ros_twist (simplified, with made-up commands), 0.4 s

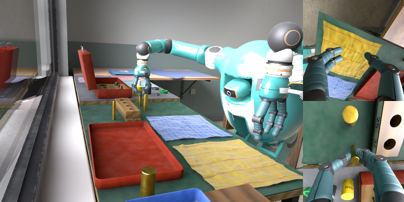R 472 -353 77, 1 0 -100, 99 -12 1, 9, tips 0 -13 145, 12 10 146, -12 15 147. L 471 402 141, 1 -1 -100, 98 20 1, 53, tips 0 36 145, 12 -34 146, -12 -34 146. Base. Camera 997 754 349, -46 -85 -25, -89 46 6

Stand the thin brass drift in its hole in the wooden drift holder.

right_twist: {linear: {x: 0.002, y: 0.003, z: 0.092}, angular: {x: 0.00, y: 0.00, z: 0.00}}
right_gripper: {position: 0.000}
right_thumb: {thumb_x: 0.000, thumb_y: 0.004, thumb_z: -0.002}
right_index: {index_x: 0.000, index_y: -0.003, index_z: -0.002}
right_middle: {middle_x: 0.000, middle_y: -0.005, middle_z: -0.002}
left_twist: {linear: {x: 0.000, y: 0.000, z: 0.000}, angular: {x: 0.00, y: 0.00, z: 0.00}}
left_gripper: {position: 0.053}
left_thumb: {thumb_x: 0.000, thumb_y: 0.000, thumb_z: 0.000}
left_index: {index_x: 0.000, index_y: 0.000, index_z: 0.000}
left_middle: {middle_x: 0.000, middle_y: 0.000, middle_z: 0.000}
cmd_vel: {linear: {x: 0.000, y: 0.000}, angular: {z: 0.000}}
